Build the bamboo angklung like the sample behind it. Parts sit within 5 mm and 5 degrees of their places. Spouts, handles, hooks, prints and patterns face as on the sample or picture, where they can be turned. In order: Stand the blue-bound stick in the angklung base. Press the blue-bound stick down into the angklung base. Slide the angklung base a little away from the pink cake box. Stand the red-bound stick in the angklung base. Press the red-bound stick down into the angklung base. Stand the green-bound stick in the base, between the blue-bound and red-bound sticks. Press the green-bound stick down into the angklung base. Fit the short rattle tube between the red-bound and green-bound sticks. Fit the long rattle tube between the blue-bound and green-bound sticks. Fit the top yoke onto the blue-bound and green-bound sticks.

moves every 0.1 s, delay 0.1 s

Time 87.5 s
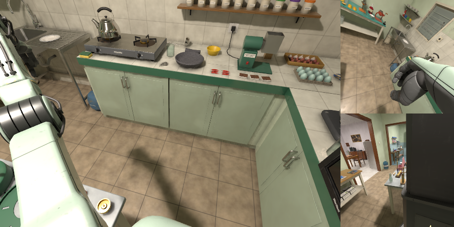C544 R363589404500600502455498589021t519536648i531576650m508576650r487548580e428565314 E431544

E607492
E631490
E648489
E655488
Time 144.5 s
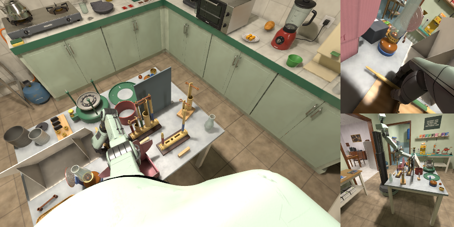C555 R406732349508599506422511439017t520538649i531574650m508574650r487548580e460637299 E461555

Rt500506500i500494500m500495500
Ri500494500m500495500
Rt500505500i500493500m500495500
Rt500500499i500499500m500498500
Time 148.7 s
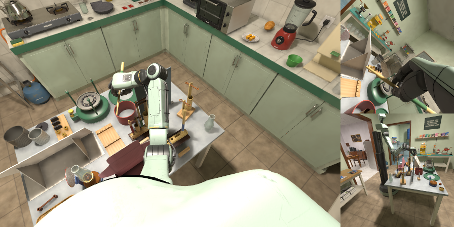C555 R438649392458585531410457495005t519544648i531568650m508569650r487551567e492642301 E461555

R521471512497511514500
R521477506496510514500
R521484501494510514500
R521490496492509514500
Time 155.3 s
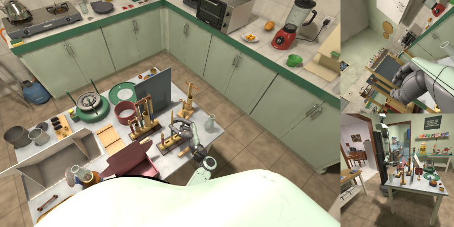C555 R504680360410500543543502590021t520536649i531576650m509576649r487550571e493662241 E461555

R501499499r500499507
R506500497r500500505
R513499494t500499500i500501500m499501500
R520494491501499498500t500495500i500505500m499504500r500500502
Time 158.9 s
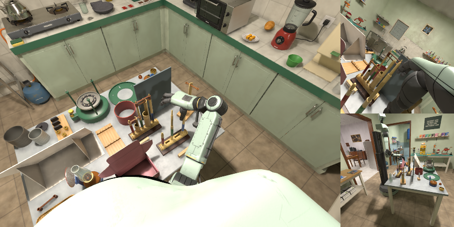C555 R503671375470593522424463554108t519493649i531620650m508620650r487548580e510654276 E461555

hold
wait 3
R495500494
R490500487
R484501479
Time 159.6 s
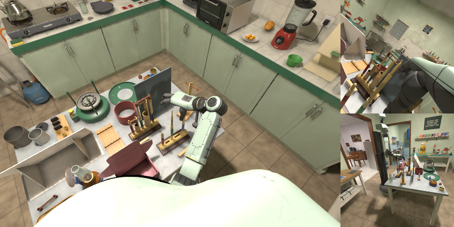C555 R501671373470593522424463554108t519493649i531620650m508620650r487548580e508655274 E461555

R482502476
R487508483
R495514493
R499518499
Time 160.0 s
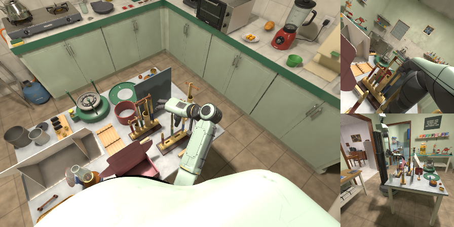C555 R495673365470593522424463554108t519493649i531620650m508620650r487548580e504658266 E461555

R501519501
R501521500
R500526499
R500528500500501501500
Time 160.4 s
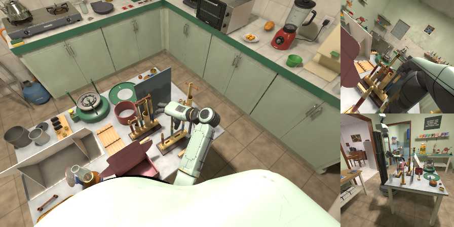C555 R496679366470593522424463554108t519493649i531620650m508620650r487548580e503658266 E461555

R500528501
R500520500
R500515499
R499510500
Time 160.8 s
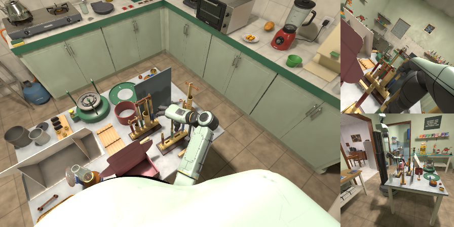C555 R496684366471593522424464554108t519493649i531620650m508620650r487548580e503659265 E461555

R498504501
R498504501
R499504501
hold
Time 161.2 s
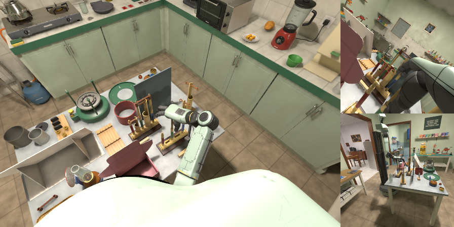C555 R496683365471593522425464555108t519493649i531620650m508620650r487548580e503659264 E461555

hold
R500505500500500501500
hold
hold
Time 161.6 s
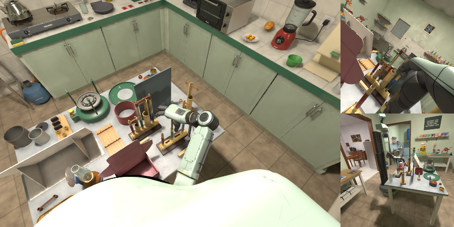C555 R496683365470593522425463554108t519493649i531620650m508620650r487548580e503659264 E461555

R500500501
R501494502
R502488503
R504485505
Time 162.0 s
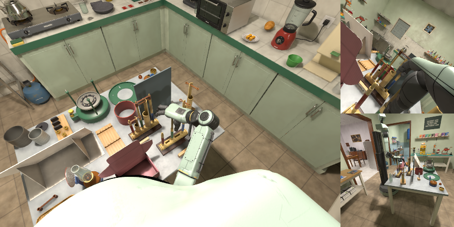C555 R496680365470593522425463555108t519493649i531620650m508620650r487548580e504658265 E461555

R510487514
R515490522
R515485521
R511480516
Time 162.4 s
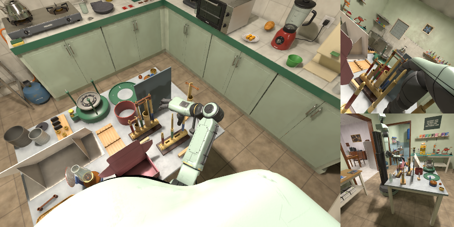C555 R501674373469593522425463554108t519493649i531620650m508620650r487548580e508655273 E461555

R505481508
R501486501
R500492499
hold
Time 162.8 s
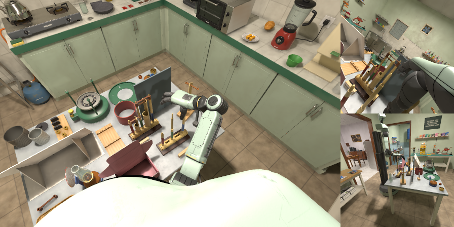C555 R503668375470593522425463554108t519493649i531620650m508620650r487548580e510653277 E461555

hold
R500501500
hold
Rt500499499i498501500m499493500
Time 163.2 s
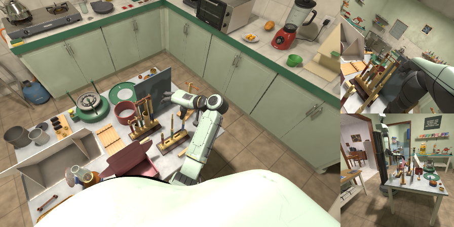C555 R503668375470593522425463554108t519493649i531620650m508620650r487548580e510653277 E461555

Rt500498499i495503500m498467492
Rt500496499i492504499m499441467
Rt500495499i492503499m500447450
Ri494502499m504471454
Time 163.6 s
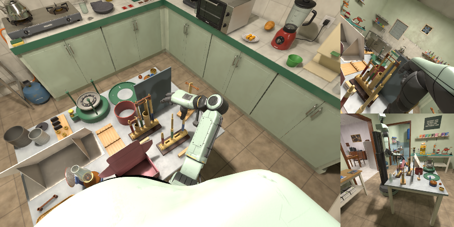C555 R503668375470593522425463554085t519489648i523624649m506560617r487548580e510653277 E461555

Rm502492478
Rm500497492
Rm500500495
hold
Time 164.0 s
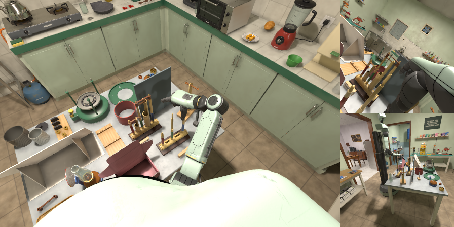C555 R503668375470593522425463554082t519487647i520625648m508552592r487548580e510653277 E461555

R500498498t500507501i500492501
R501492494500501500500t500511501i500489501
R503484489500502500500t500513501i500488501
R506475482500503500500t500511500i500490500
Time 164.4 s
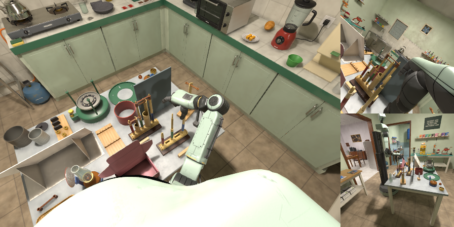C555 R504664372470593522426463556066t520498649i520614650m508553590r487548580e510654275 E461555

R511470476500505501500t500510500i500490500
R519467472500506501500t500510500i500490500
R527469471500508500500t500511500i500489500
R535474473499509500500t500511500i500489500
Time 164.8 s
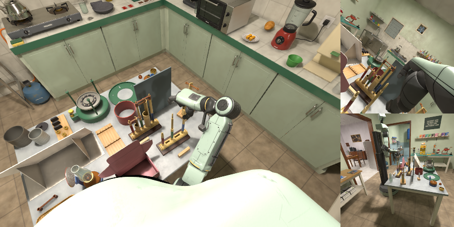C555 R512651361472592526432462562046t520511649i520600650m508553590r487548580e512655270 E461555

R540479475499509500500t500510500i500489500
R542481476499510500500t500510500i500490500
R542484477499510500500t500509500i500490500
R539486479500509500500t500509500i500489500
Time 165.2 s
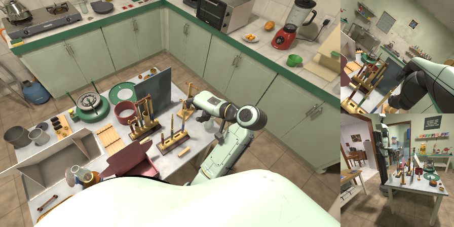C555 R530642350476593529442462572027t519524649i520587650m508552590r487548580e518655267 E461555

R534487482500508499500t500509500i501489500
R524491488499505499500t500510500i501490500
R515495493499503500500t500509500i500496500
Rt500504500i500497500
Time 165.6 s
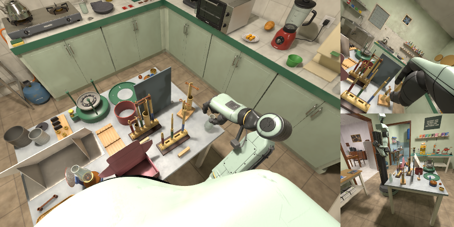C555 R541638345479593531449462577009t519535649i521575650m508552590r487548580e523654266 E461555

Ri500501500
R500499500t501503499i501495499m500500499r500500499
R500499500t500501500i500500501m500500501r500500501
R500500500t500502500i500499500m500499500r500500501 B500500501
